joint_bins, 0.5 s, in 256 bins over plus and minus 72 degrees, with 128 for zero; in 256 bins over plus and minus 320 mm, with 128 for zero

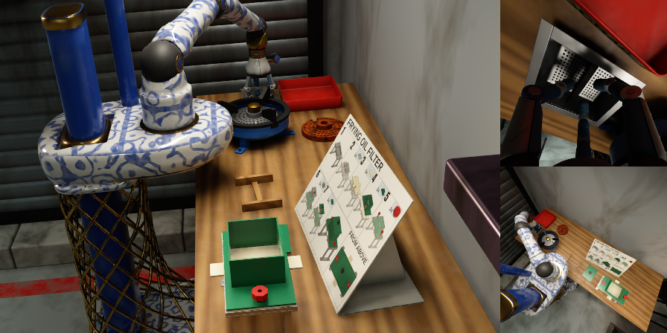R joints -67 74 -11 51 14 56 141, 340 550 46, -2 0 -100, 9 -100 0, 36, tips 0 -26 147, 22 13 147, -22 13 147. Torso joints 592. Base. Camera 212 -1577 939, 3 87 -49, 100 -7 -6

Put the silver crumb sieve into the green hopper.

128 130 128 126 128 127 128 53 128 130 128 126 127 128 130 127 128 128 128 128 128
